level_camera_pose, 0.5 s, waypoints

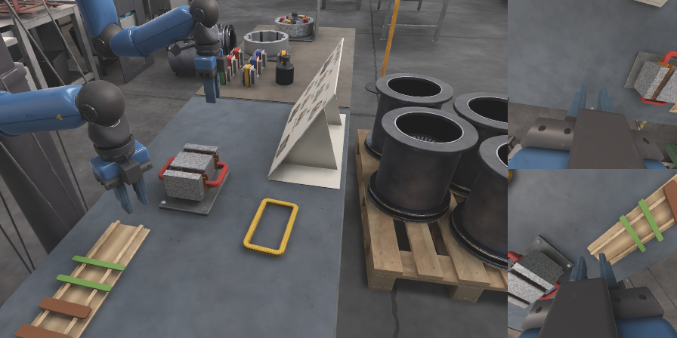R -260 470 527, 1 100 1, -71 1 -71, 25. L -128 416 912, 0 100 0, -24 0 -97, 25. Base. Camera 583, -2 60 80, 100 3 0
R435618382501600501429501429025 L468604478500600500476500403025 B500500500

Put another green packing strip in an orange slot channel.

R433630359500600500473500404025
